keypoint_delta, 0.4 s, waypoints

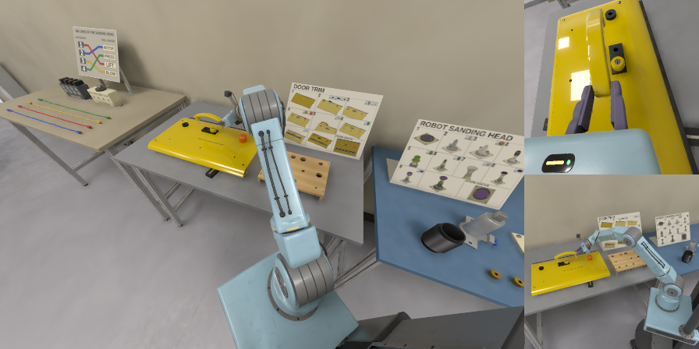R -184 440 776, -80 51 32, 37 1 93, 25. Head -30 47. Camera 595, 0 73 68, 100 0 0

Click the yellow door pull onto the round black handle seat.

R423514549503499512495499492
